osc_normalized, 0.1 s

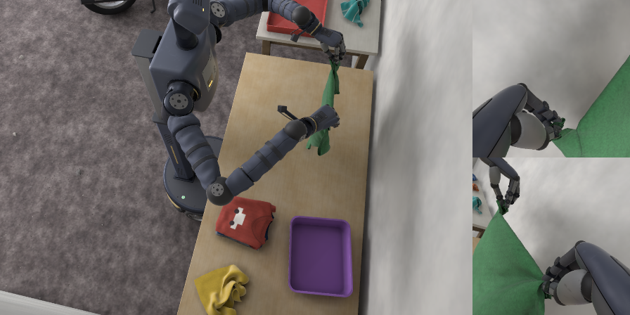R 590 -96 1215, 30 36 -89, 56 68 47, 0, tips 15 43 124, 21 54 126, 3 49 126, -13 47 122, -27 49 110. L 588 195 1213, 44 -16 -88, -83 29 -47, 0, tips 16 -39 125, 22 -53 127, 4 -53 126, -13 -47 122, -28 -49 109. Base. Camera 469 -887 2382, -13 43 -89, 97 24 -2

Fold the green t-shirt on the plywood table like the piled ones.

[0.001, 0.000, 0.051, 0.000, 0.000, 0.000, 1.00, 0.000, 0.000, 0.000, 0.000, 0.000, 0.000, 0.000, 0.000, 0.000, 0.000, 0.000, 0.000, 0.000, 0.000, 0.000, 0.002, -0.001, 0.049, 0.000, 0.000, 0.000, 1.00, 0.000, 0.000, 0.000, 0.000, 0.000, 0.000, 0.000, 0.000, 0.000, 0.000, 0.000, 0.000, 0.000, 0.000, 0.000, 0.000, 0.000, 0.000]
